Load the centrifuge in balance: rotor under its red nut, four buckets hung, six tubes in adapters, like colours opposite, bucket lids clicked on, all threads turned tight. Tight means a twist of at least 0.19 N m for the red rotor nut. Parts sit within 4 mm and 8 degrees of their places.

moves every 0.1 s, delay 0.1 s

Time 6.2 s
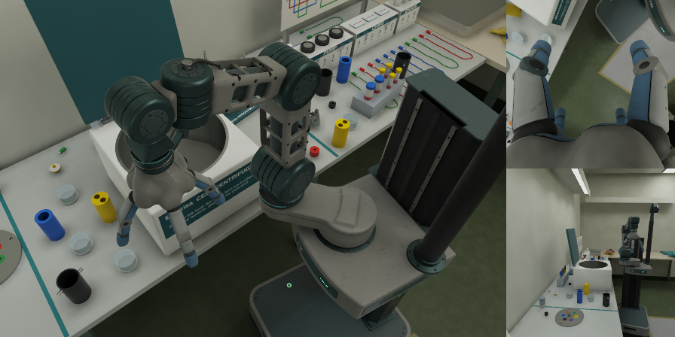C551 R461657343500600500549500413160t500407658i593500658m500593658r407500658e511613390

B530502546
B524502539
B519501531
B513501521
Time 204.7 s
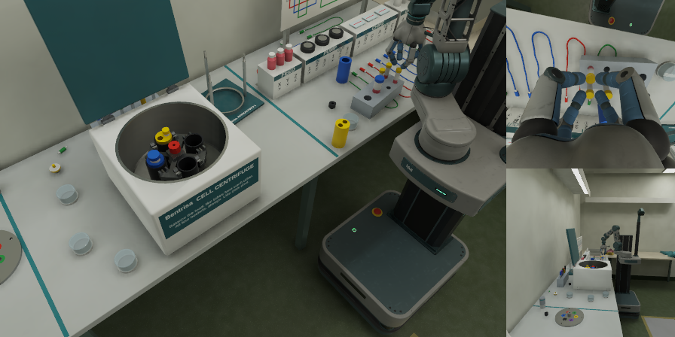C551 R634725560500600500400500495031t500475657i525500657m500525657r475500657e635614504

R500511500
R500509500t500495500m500505500
Rr498500500
hold
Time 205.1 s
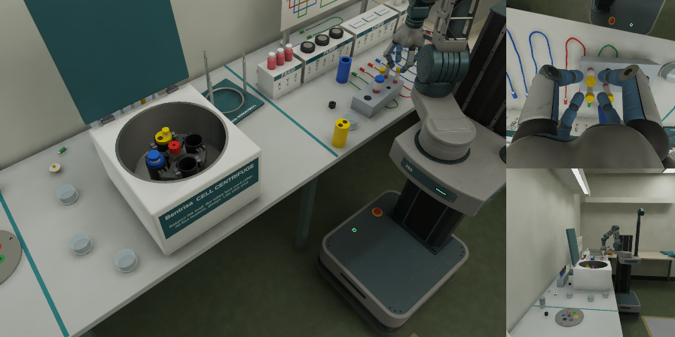C551 R634728560500600500400500495043t500469657i531500657m500531657r469500657e635615506

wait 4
R500501500t500505500i495500500m500495500r505500500
R500503500
R500505500t500505500m500495500r505500500
R500505501t500502499i497500499m500497499r503500499
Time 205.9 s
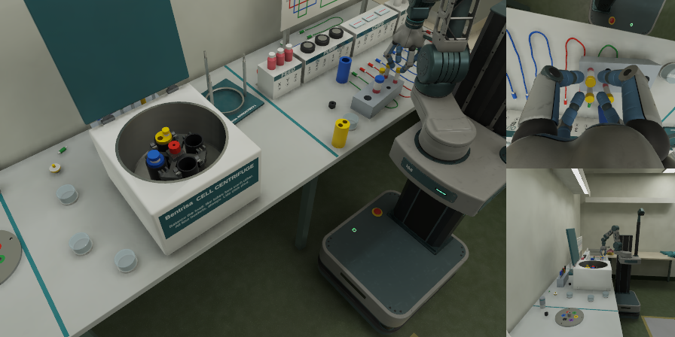C551 R634729560500600500400500495037t500472657i529500657m500528658r472500657e635615507

R500505500t500505498i492500497m500492497r508500497
R500505500t500502499i497500499m500497499r503500499
R500505500t500504499i494500498m500493498r506500498
R500505500t500506498i491500496m500491496r509500496
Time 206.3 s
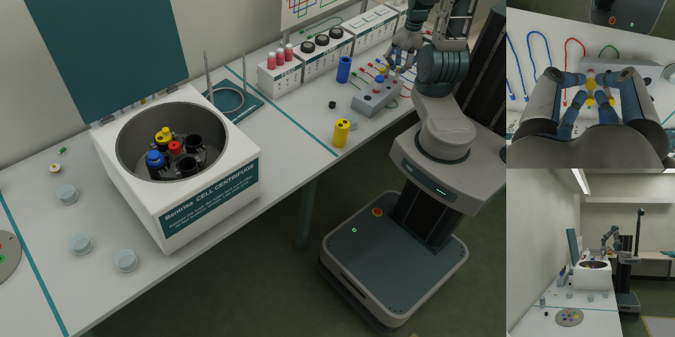C551 R634731560500600500400500495026t500477656i523500656m500522656r478500656e635615509

R500505500t500497502i503500502m500504502r496500502
R500505499r494500503
R500504499t500497501i505500502m500504502r496500502
R500502500t500505498i495500498m500494498r506500498
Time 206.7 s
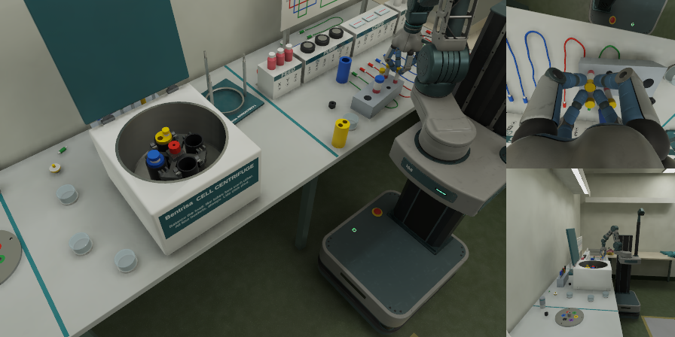C551 R634733560500600500400500495026t500476657i522500656m500522656r478500656e635616510

Rt500507497i491500496m500490496r509500496
R500500500500501500500t500503501i498500501m500498501r502500501
Rt500496502i505500502m500505502r495500502
Rt500499500i499500500m500499500r501500500
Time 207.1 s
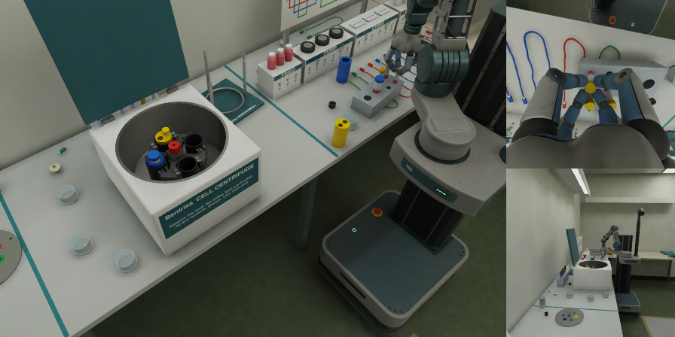C551 R634734560500600500400500496019t500480656i519500655m500518655r481500655e635616511

Rt500506497i490500496m500490496r510500496
Rt500510496i485500494m500485494r515500494
Ri488500495
R500492500
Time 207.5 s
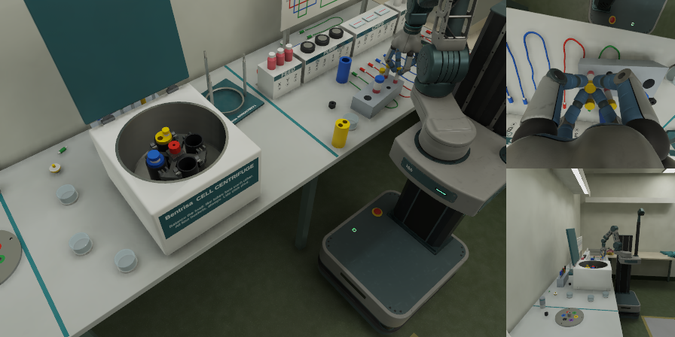C551 R634734560500600500400500496017t500481656i518500655m500517656r483500656e635616511

R500479500m500489494
R500466500r511500494
R500455500
R496451499
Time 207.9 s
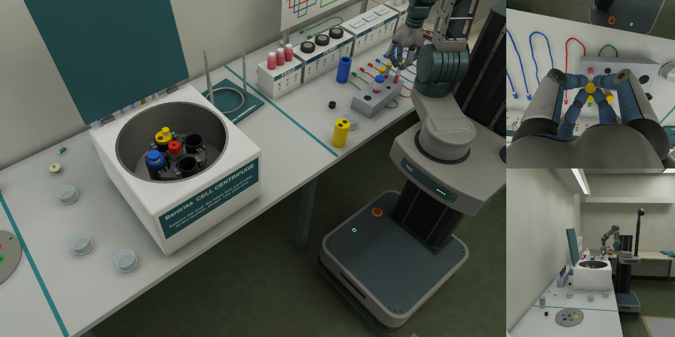C551 R634726560500600500400500496016t500481656i518500656m500516656r483500656e635614504

R490452496
R482455493
R474457491
R468458489
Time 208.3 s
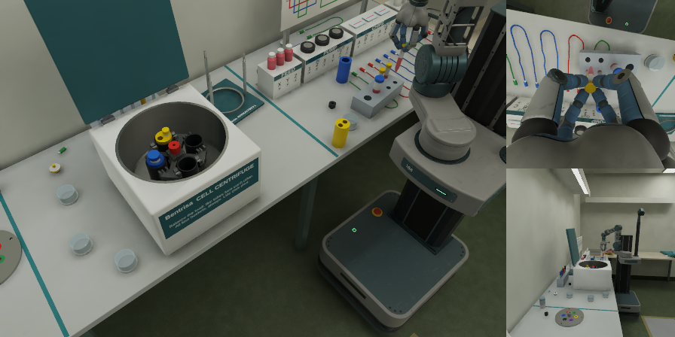C551 R630705559500600501400500496016t500481656i518500656m500516656r483500656e633613491

R464460487499501500500
R461463485e494501485
R459466485
R457470484
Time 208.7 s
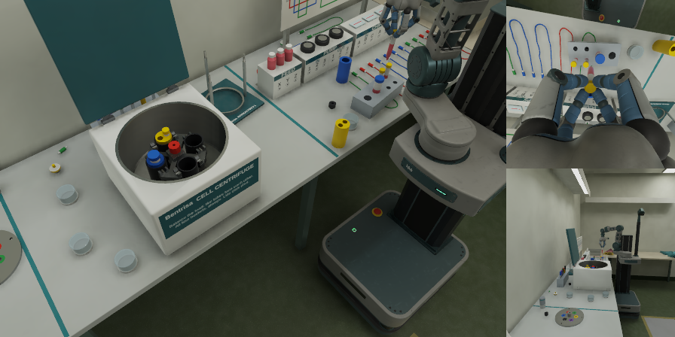C551 R616688553500600501400500497016t500481656i518500656m500516656r483500656e630614483

R454474483
R451479483500501500500
R450484482
R449489481500501501500
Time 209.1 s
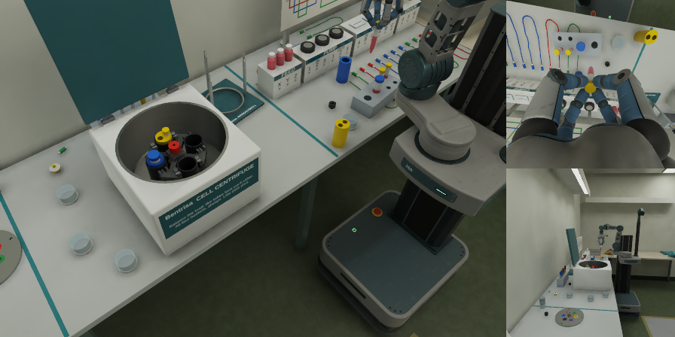C551 R597677546501600501400501498016t500481656i518500656m500516656r483500656e625614479

R449492481
R449495481499501500500
R448497481
R448497481
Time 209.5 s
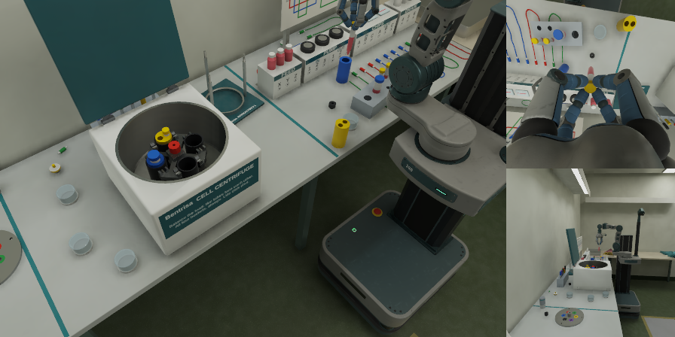C551 R572673537501600500400501500016t500481656i518500656m500516656r483500656e615613480

R449496481
R449496481500501501500
R449497481
R449497481
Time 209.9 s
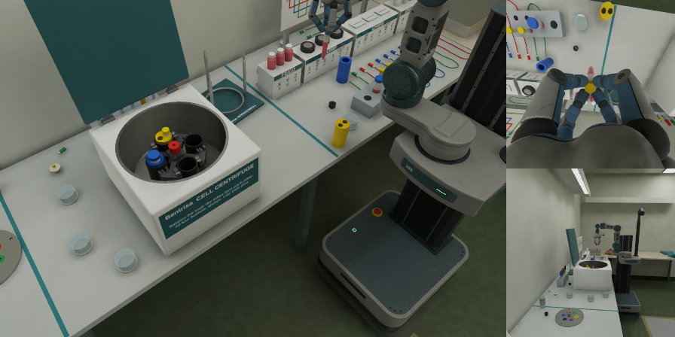C551 R553672530501600500400501500016t500481656i518500656m500516656r483500656e606613481

R449497481500501501500
R450497482e469506509
R452497482e469507509
R455497484
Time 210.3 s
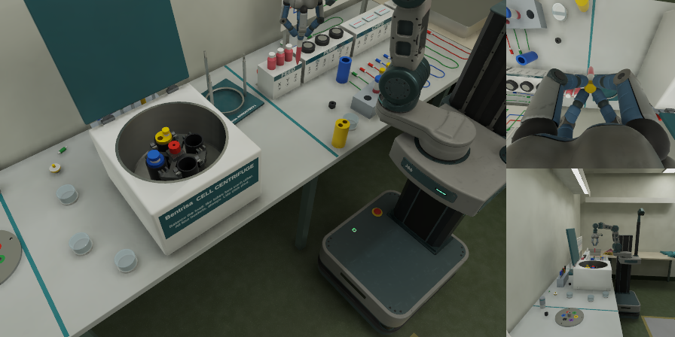C551 R531671521501600500400501502016t500481656i518500656m500516656r483500656e592615484

R457497484501501500500
R464500486
R478506492
R489508497
